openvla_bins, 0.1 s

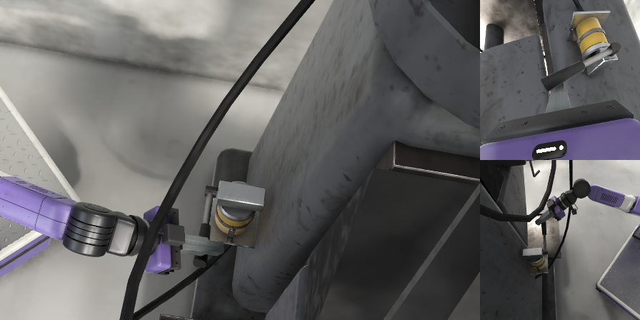R -46 166 1306, 77 20 61, -8 -91 40, 0. Camera 1990, 11 -40 -91

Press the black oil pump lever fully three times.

128 127 127 128 128 128 0
